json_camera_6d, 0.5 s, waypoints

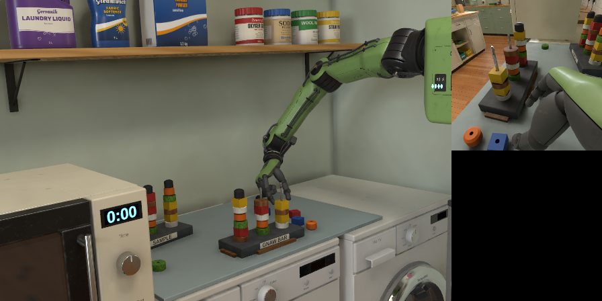R 170 149 1555, 39 86 -32, -78 13 -61, 31, tips 15 15 124, 15 79 126, 6 43 74, -10 40 66. Base. Camera 508, -5 -98 -17
{"arm": {"position": [0.170, 0.149, 1.555], "rotation": [0.484, -0.490, -0.725, -0.782, 0.129, -0.610], "gripper": 0.031, "thumb": [0.015, 0.015, 0.124], "index": [0.015, 0.079, 0.126], "middle": [0.006, 0.043, 0.074], "ring": [-0.010, 0.040, 0.066]}, "base": [0.000, 0.000, 0.000]}

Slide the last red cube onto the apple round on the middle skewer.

{"arm": {"position": [0.215, 0.165, 1.613], "rotation": [0.475, -0.437, -0.764, -0.805, 0.135, -0.577], "gripper": 0.032, "thumb": [0.015, 0.015, 0.124], "index": [0.015, 0.079, 0.126], "middle": [0.006, 0.043, 0.074], "ring": [-0.010, 0.040, 0.066]}, "base": [0.000, 0.000, 0.000]}
